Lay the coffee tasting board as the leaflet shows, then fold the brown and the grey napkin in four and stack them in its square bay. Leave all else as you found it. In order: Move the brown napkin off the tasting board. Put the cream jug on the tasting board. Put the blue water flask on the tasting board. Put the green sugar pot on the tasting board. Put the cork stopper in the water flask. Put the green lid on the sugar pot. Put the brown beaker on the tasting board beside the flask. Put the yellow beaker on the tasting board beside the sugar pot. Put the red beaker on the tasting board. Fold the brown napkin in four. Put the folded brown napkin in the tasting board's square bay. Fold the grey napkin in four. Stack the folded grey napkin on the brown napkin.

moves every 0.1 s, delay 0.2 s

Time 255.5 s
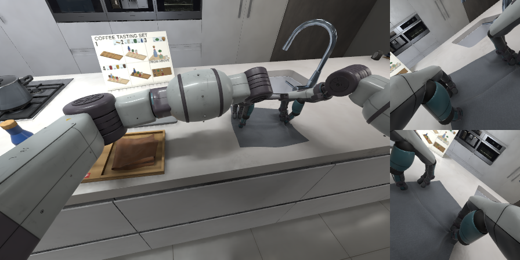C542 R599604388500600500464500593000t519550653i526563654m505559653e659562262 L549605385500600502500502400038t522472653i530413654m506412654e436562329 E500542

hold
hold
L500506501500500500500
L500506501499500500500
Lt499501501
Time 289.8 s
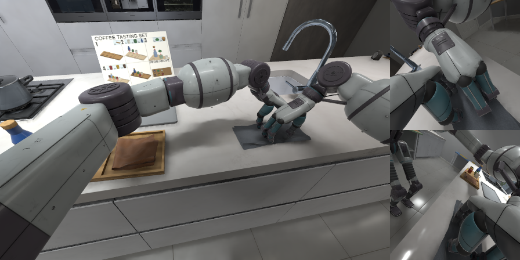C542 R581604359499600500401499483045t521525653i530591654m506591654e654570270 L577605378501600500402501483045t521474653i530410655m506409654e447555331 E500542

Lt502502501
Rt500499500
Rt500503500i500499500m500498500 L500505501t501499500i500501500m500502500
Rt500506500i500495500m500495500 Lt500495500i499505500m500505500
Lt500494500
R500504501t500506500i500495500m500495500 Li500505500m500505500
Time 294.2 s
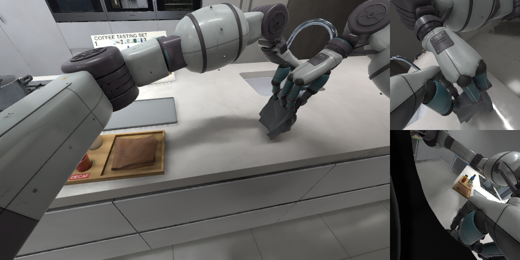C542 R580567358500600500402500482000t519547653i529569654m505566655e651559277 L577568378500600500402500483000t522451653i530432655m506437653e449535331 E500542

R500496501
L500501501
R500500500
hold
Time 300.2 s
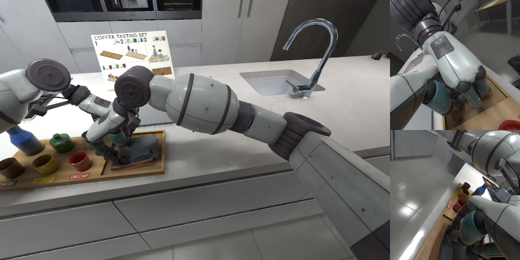C542 R435597328499600500401500487000t519547653i529569654m505566655e569574325 L433597347500600500401500486000t522451653i530432655m506437653e338552259 E500542

hold
hold
hold
R506489500 L505489500
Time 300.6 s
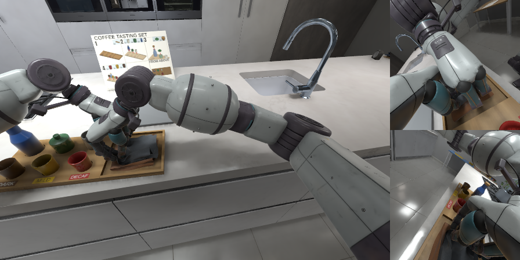C542 R435597328499600500401499487000t519547653i529569654m505566655e569575325 L433597347500600500401500486000t522451653i530432655m506437653e337552259 E500542

R511477501 L510477501t501482494
R516467502 L516467502500501500500
R518466502 L519466502e508489518
R521465503500501499500 L520466503t501482493i500514495m501505498
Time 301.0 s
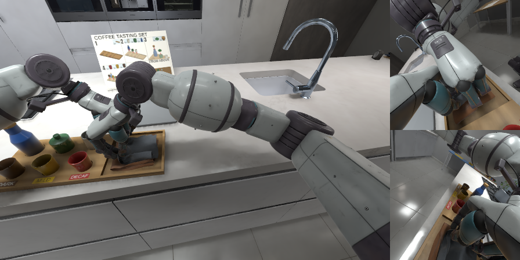C542 R437592328499600500401499487000t519547653i529569654m505566655e571573326 L435593347500600500401500486000t522451653i530432655m506437653e338551261 E500542

R523467503 L522466503
R525469503e519481500 L525469503
R528471504e523484498 L528471503
R531472505e524485497 L531474504
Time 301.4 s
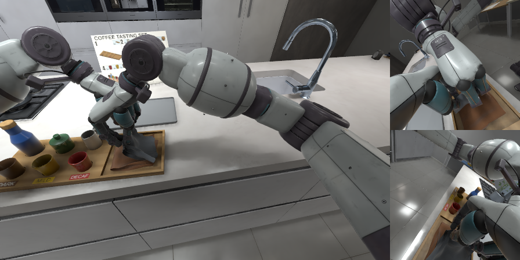C542 R445579329500600501401500488000t519547653i529569654m505566655e576565327 L443579348500600500401500487000t523451653i531432655m506437654e341547268 E500542

R532476504e524489496 L532476504
R528480504e521490496 L529479504
R522484503 L523484503
R513490502 L512491501
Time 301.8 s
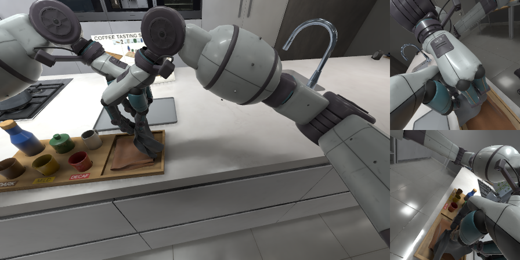C542 R457568331499600501401500488000t519547653i529569654m505566655e585560325 L455568350500600500401500487000t523451653i531433655m506437654e348544279 E500542

L504497500
hold
hold
hold
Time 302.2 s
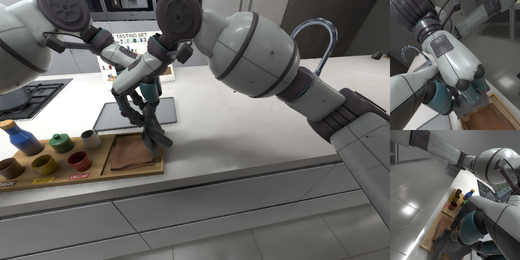C542 R464563331500600501401500488000t519547653i529569654m505566655e590557324 L461563350500600500401500487000t523451653i531433655m506437654e351543284 E500542

hold
hold
hold
hold
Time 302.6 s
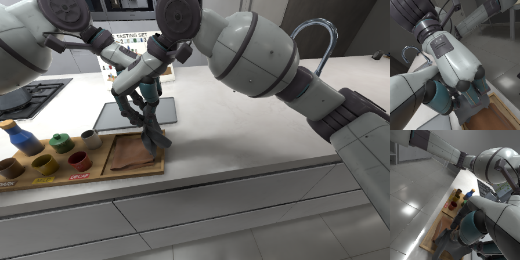C542 R464563331500600500401500488000t519547653i529569654m505566655e590557324 L461563350500600500401500487000t523451653i531433655m506437654e351543284 E500542

hold
R493506494 L493506494
R486513488499499500500 L486513489
R479520487 L479520488
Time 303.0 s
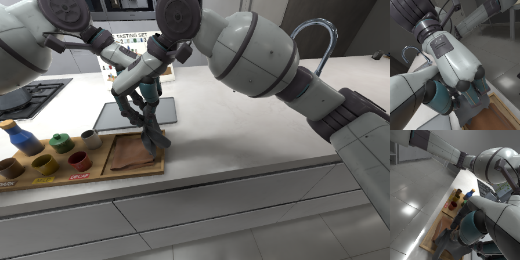C542 R463563331500600500401500488000t519547653i529569654m505566655e589557325 L461563350500600500401500487000t523451653i531433655m506437654e350543283 E500542

R476522490 L476523491
R475525495 L475525495e485505476
R476526498 L475526498
R476526499 L476526499
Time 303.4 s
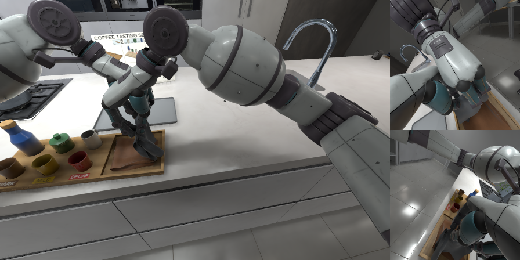C542 R455571327500600500401500487000t519547653i529569654m505566655e583562326 L453572346500600500401500487000t523451653i531433655m506437654e344546273 E500542

R476527499 L477526499
R477527499 L477526499500499501500
R478527499e485511500 L478526500
R479526500 L479526500
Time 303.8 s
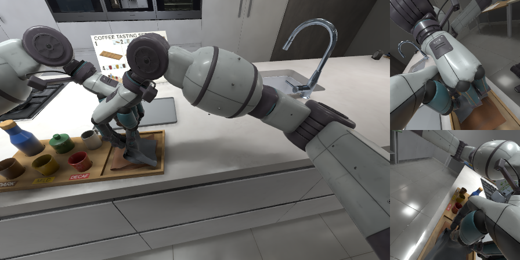C542 R446581326500600499401500487000t519547653i529569654m505566655e577567326 L444581345500600500401500487000t523451653i531433655m506437654e341548267 E500542

R480525500 L480525501
R482524500 L481524500
R485521500 L484521500
R490512500 L490512500
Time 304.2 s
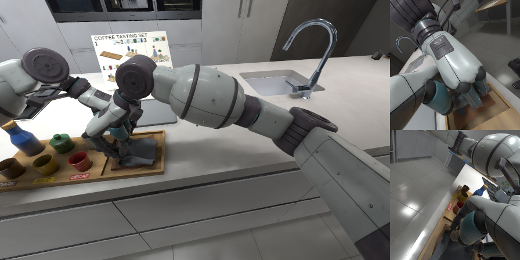C542 R438592326500600499401500487000t519547653i529569654m505566655e570572326 L435592345499600500401499487000t523451653i531433655m506437654e338551260 E500542

hold
hold
L501500500
R501501500
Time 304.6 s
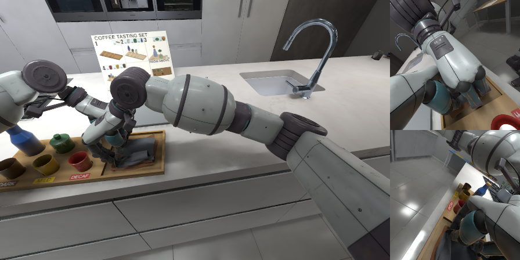C542 R433597326500600499401500487000t519547653i529569654m505566655e567575326 L431597345500600500401500487000t523451653i531433655m506437654e337552257 E500542

R500501500
hold
R499501500
hold
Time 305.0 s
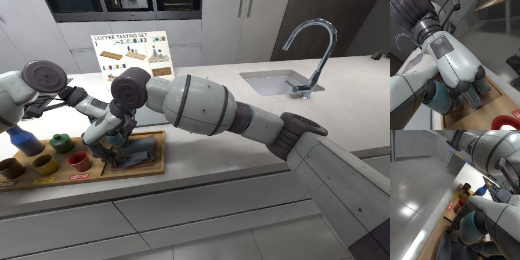C542 R433597326500600499401500487000t519547653i529569654m505566655e567575326 L431598345499600500401499487000t523451653i531433655m506437654e337552257 E500542

hold
R500500500
hold
R503494500 L503494500
R507485501 L507485501e501494505
R512474501 L512474501e503493509
